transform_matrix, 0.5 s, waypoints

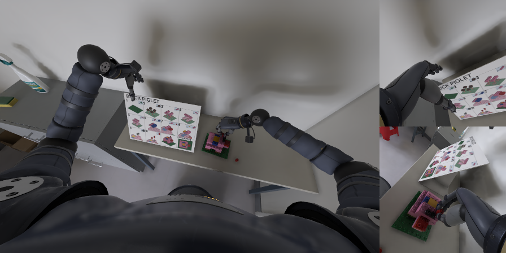R 464 -147 886, 2 2 -100, 26 97 2, 7, tips 15 34 124, 24 54 125, 6 57 125, -10 43 56, -22 41 51. L 535 282 1111, 0 0 -100, -100 0 0, 96, tips 15 12 123, 21 -106 124, 4 -106 125, -13 -107 122, -28 -104 102. Base. Camera 117 6 1508, 52 5 -85, 9 -100 0
right matrix: -0.966 0.259 0.022 0.464 0.260 0.966 0.017 -0.147 -0.017 0.022 -1.000 0.886; gripper: 0.007; thumb: 0.015 0.034 0.124; index: 0.024 0.054 0.125; middle: 0.006 0.057 0.125; ring: -0.010 0.043 0.056; little: -0.022 0.041 0.051
left matrix: 0.000 -1.000 0.000 0.535 -1.000 0.000 0.000 0.282 0.000 0.000 -1.000 1.111; gripper: 0.096; thumb: 0.015 0.012 0.123; index: 0.021 -0.106 0.124; middle: 0.004 -0.106 0.125; ring: -0.013 -0.107 0.122; little: -0.028 -0.104 0.102
base: 0.000 0.000 0.000

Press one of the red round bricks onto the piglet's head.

right matrix: -0.966 0.259 0.023 0.467 0.259 0.966 0.017 -0.145 -0.018 0.023 -1.000 0.885; gripper: 0.000; thumb: 0.016 0.048 0.120; index: 0.022 0.049 0.123; middle: 0.005 0.049 0.121; ring: -0.011 0.044 0.055; little: -0.021 0.041 0.051
left matrix: 0.000 -1.000 0.000 0.535 -1.000 0.000 -0.001 0.282 0.001 0.000 -1.000 1.110
